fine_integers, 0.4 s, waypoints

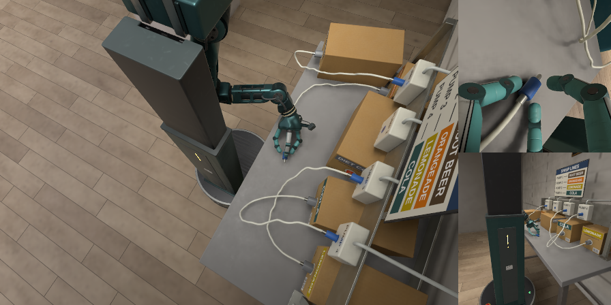R 28 -294 30, -76 -28 -59, -58 71 41, 38, tips 0 -27 152, 23 13 153, -24 14 152. Base. Camera -337 -364 1028, 24 26 -94, 50 -86 -11
2842,-29407,3008,9387,-19922,-985,3804,0,-2739,15248,2323,1341,15256,-2403,1387,15238,0,0,0

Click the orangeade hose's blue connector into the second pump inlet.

2320,-29685,1836,9406,-19922,-959,1358,0,-1751,15137,1330,757,15081,-1422,810,15056,0,0,4
